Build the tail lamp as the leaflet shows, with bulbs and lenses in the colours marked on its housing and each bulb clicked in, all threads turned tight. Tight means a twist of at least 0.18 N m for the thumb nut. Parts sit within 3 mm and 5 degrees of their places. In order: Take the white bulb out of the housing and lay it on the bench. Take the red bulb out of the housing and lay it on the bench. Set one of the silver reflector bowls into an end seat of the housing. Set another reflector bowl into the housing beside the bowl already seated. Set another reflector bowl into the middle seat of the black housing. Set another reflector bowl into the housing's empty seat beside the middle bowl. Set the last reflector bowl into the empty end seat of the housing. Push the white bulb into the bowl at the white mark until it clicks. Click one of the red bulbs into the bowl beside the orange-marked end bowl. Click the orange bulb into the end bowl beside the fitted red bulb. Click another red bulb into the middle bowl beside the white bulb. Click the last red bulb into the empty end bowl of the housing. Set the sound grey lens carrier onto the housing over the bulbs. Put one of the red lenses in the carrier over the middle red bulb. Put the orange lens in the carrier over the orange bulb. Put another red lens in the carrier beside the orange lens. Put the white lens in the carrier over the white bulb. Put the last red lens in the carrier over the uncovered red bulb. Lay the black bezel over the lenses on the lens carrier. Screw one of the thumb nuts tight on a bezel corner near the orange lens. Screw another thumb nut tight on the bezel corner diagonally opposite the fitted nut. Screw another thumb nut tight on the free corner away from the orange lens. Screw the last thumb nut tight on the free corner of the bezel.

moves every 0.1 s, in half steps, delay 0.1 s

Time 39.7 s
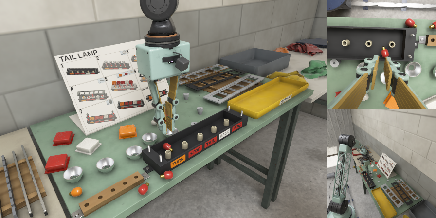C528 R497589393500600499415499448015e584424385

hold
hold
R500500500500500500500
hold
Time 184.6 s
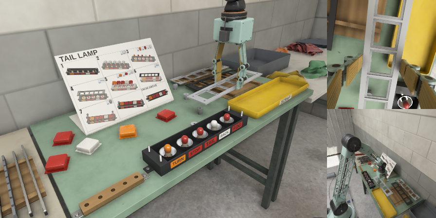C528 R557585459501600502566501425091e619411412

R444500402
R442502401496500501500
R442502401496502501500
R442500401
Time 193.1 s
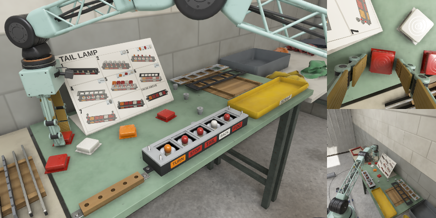C528 R405604409500600500516500401074e521501395

hold
hold
hold
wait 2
R503472500
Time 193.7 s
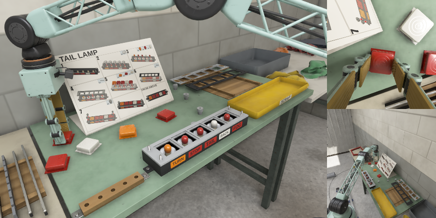C528 R405604409500600500516500401053e521501394

R506444501
R514418499500498500500
R526418498500496500500
R549422495500494497500
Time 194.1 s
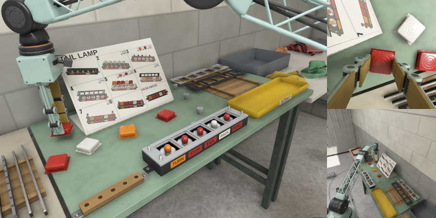C528 R408590409500600500517500401053e525491394

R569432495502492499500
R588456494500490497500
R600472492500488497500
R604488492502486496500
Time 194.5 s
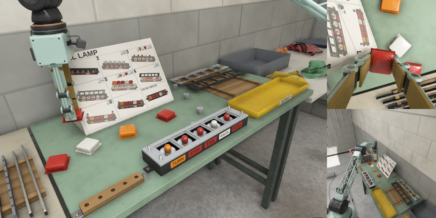C528 R428580408499600501525502403053e540466392

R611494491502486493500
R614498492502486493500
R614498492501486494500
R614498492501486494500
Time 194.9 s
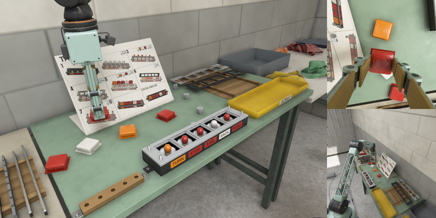C528 R449580406499600503534503406054e556447390

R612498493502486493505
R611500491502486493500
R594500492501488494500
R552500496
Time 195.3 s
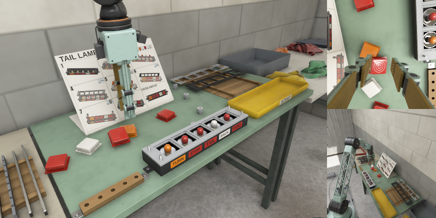C528 R473579405499600505544505410049e571433388

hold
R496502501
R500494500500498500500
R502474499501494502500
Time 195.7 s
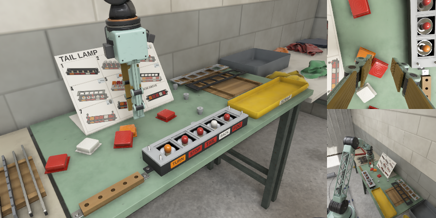C528 R473579405500600504544504410049e573432388

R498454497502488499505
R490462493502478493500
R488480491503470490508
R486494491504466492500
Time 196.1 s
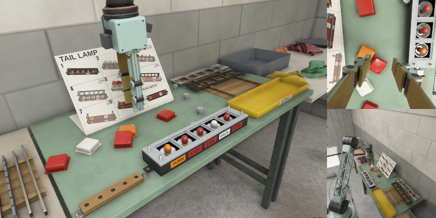C528 R472572403502600506559504419057e573431387

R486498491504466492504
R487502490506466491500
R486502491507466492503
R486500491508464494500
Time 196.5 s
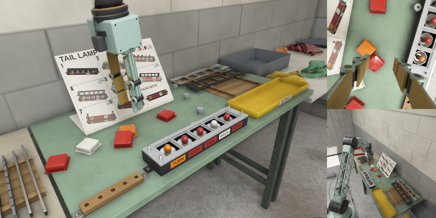C528 R469572402506599511575502434064e569434384

R486500491506464495504
R487502492506466495500
R488500491508468494503
R487498490508466494500
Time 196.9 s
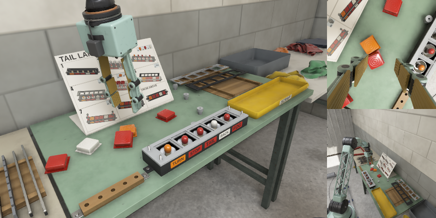C528 R466572400507598518591501458071e567436381

R486500491509466496504
R488500494508466497500
R487504490509466498503
R486512491509466498500
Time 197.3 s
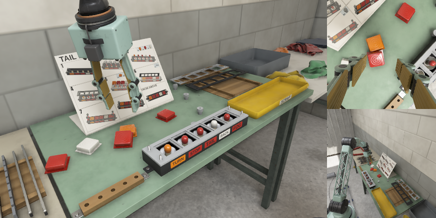C528 R464572398505597524598501479078e565437377

R486528491510466497500
R488558494509470498500
R491582492507476500500
R495582496504486502500
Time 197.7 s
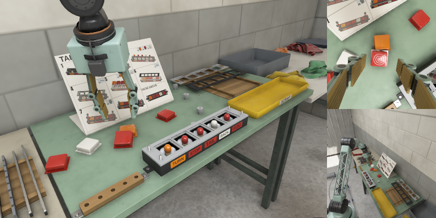C528 R461583397501595530600499501078e561441373

R499564498501494502503
R500532500
R500512500
hold
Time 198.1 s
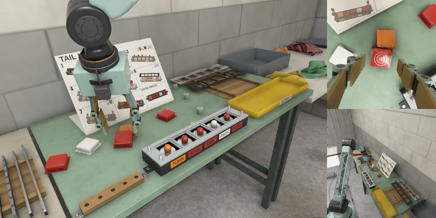C528 R461592396499595531600499503081e558444373

hold
hold
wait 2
R499512506497498500494
R500526510497498500491
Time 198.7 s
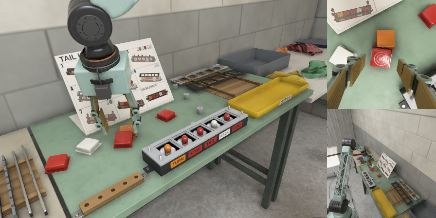C528 R461592396499595530600500504081e558444373

R500532513497498500500
R499528508
R498524507498500501500
R499524506
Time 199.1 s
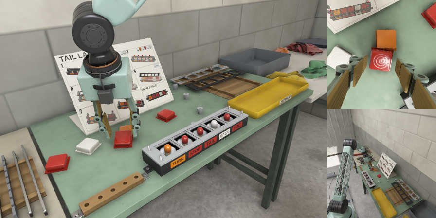C528 R461598399499596529600500505072e556446375

R499522506
R499518506
R501512504
hold
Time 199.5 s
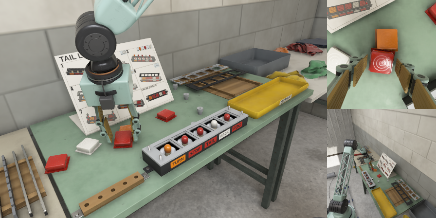C528 R460602400499596529600500504072e554448376

hold
R500500500500500500478
hold
hold
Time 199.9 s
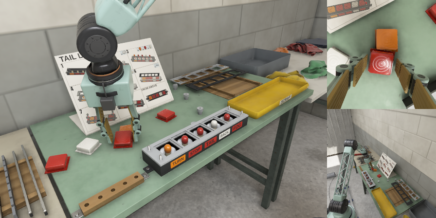C528 R461602400499596528600500504068e554448376

hold
hold
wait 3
R500480500
R500458500
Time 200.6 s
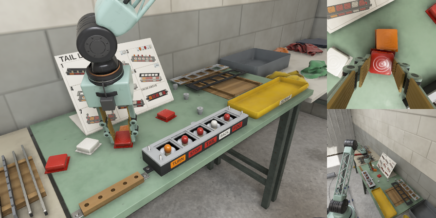C528 R461601400499596529600500504053e555447376

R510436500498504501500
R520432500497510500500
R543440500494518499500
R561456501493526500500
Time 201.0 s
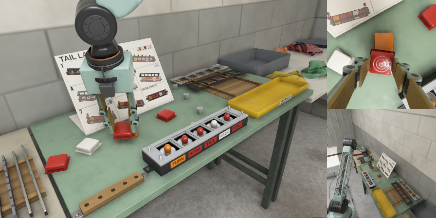C528 R463589400499596527600501500053e563440376

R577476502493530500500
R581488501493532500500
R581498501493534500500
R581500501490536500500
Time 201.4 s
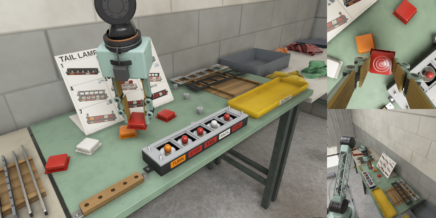C528 R479585400502597523598503479054e574431379

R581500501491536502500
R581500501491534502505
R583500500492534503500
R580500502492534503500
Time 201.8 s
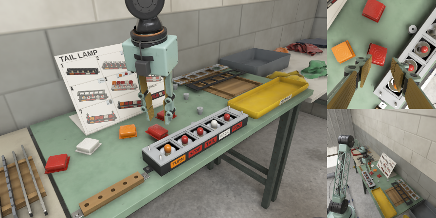C528 R498585401503599516588505452049e584424381

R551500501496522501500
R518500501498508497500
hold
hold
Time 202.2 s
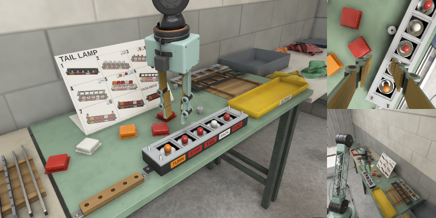C528 R505585401503599513583505444049e589421382

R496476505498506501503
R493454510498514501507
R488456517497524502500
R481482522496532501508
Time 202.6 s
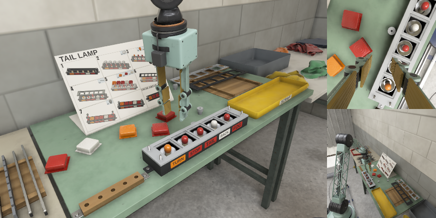C528 R503578403503599512577505436056e591419384

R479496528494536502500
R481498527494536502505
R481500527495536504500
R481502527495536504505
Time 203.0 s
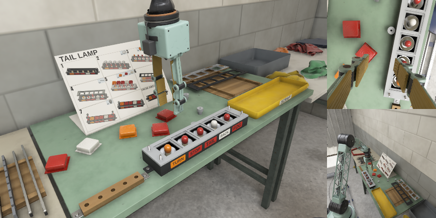C528 R500577408505600507560503420066e588422388

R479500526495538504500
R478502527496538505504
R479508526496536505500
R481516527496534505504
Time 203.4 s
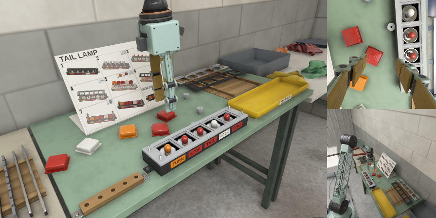C528 R495577413503600502536501407076e585424393

R481546527496534505500
R484570522499530506500
R488582514501520504500
R495568506
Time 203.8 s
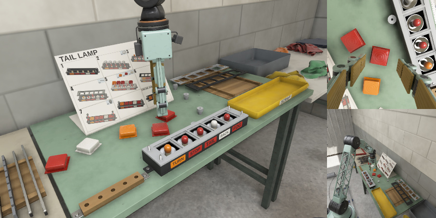C528 R491588418501600500514499401079e578430398

R498540501
hold
hold
hold
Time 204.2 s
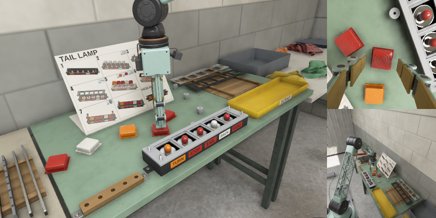C528 R491595419500600500513500401079e576431398

R500520500500500500495
R499538498
R497546500
R500536500
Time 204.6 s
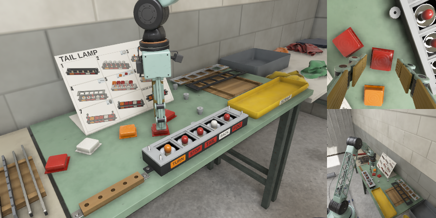C528 R491601418501600500513500401074e572434399

R500518500500500503500
R500508500
hold
R500500500500500500475
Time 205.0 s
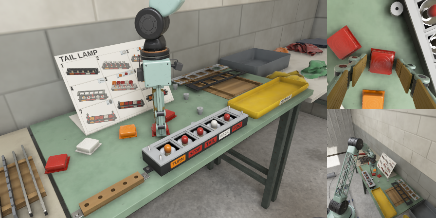C528 R491604418500600500513500401074e571435399

hold
hold
hold
hold
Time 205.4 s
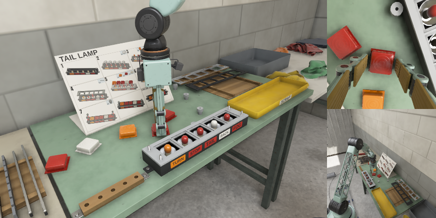C528 R491604418500600500513500401057e571435399

hold
hold
hold
R502476499
R503450498500498500500
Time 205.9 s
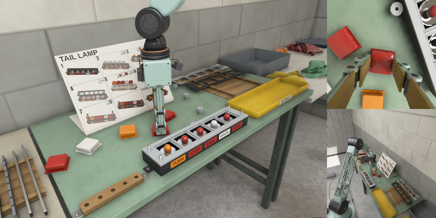C528 R491603418500600500513500401053e572434399

R515428494502494499500
R524428489502488499500
R542438479502480496500
R554452472502474496500
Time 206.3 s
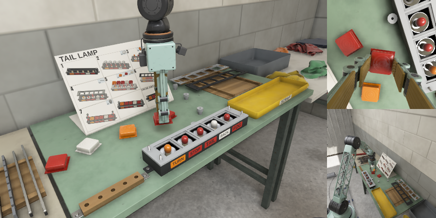C528 R496588416499600501521501402053e583426395

R565472466504472495500
R569486465505470496500
R568498464504468495500
R569500465505468494500
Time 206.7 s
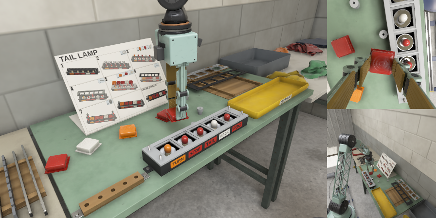C528 R510585409500600505542504409053e594419390

R568502464504468495500
R566508465504470495500
R551522474502476496500
R532534483500486497500
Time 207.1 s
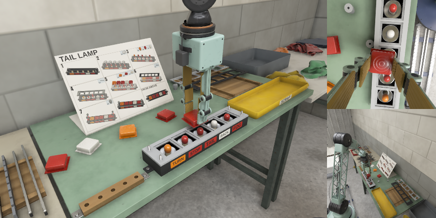C528 R523587402500600508560507420053e601415385

R515526494500494497500
hold
hold
hold
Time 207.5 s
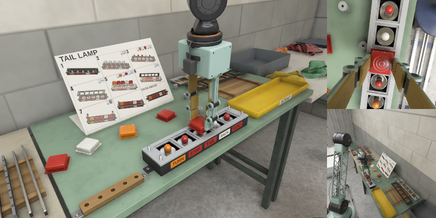C528 R525590401501600509562506422053e600415384

R498508501
R500514503
R500518503
R500514500
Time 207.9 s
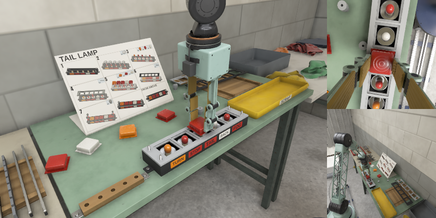C528 R525592402501600509562506422053e598416385

R499508496
R500502493
R499502496496502501500
R500504500491500502500
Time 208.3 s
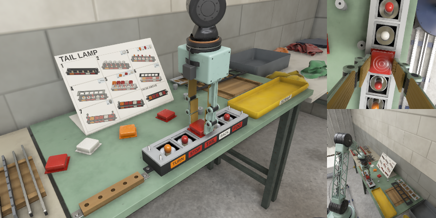C528 R525593401501600508562506422053e597417385

R501506504487500502500
R500506507487500502500
hold
R501502504
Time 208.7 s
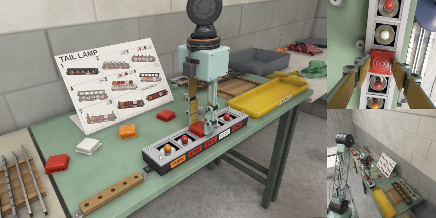C528 R525594402500600499562500422053e597417389

hold
hold
R500502500500500500511
hold
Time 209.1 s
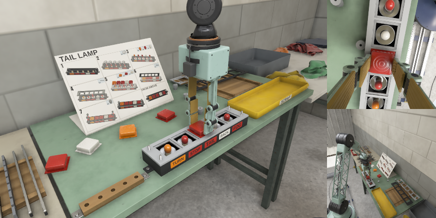C528 R525594402500600500562500422053e597417389

hold
hold
R500486500
R496462501500502500500
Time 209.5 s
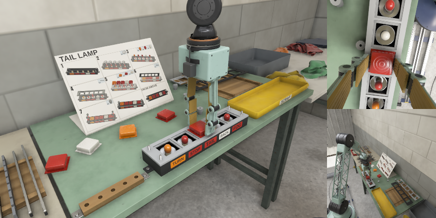C528 R525594402500600500562500422064e597417389

R478446507500506500500
R450452513500512500503
R422470519499516498505
R406486521499520498500
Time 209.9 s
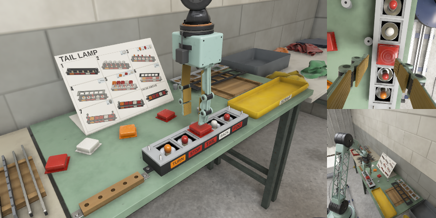C528 R515584404500600500556500417069e598416389

R398498524500522500503
R395502527501522502500
R395502527501522502500
R395502527501522502500
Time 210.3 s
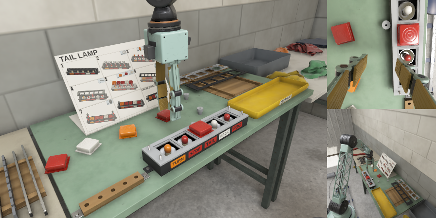C528 R494583409501600499542499409072e584425392

R394504525501522504505
R395508527501522504500
R401520525501522504500
R403536524501522504500
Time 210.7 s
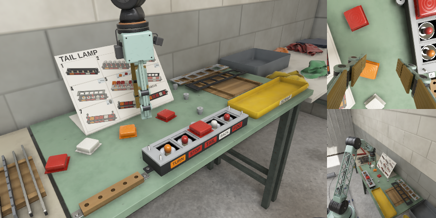C528 R473584414502600499528499404077e569436395

R422550519501518504500
R452556513
R480544507502504506503
R494524502
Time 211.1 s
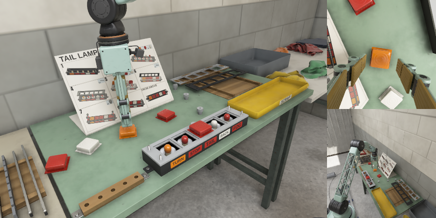C528 R461594417501600499519499402077e558446398

hold
R500500500501500502500
hold
hold
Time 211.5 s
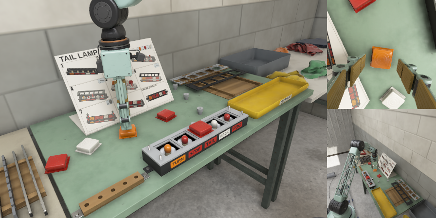C528 R461595417500600500519500402080e558446398

hold
R501518502500500500494
R501538502
R500546500
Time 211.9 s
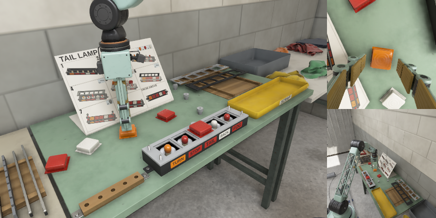C528 R461600417500600500519500402074e557447398

R502536499
R502520499
hold
R500500500
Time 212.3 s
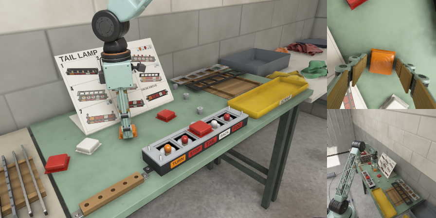C528 R462604417500600500519500402074e555450398

R500498500501500502475
hold
hold
hold
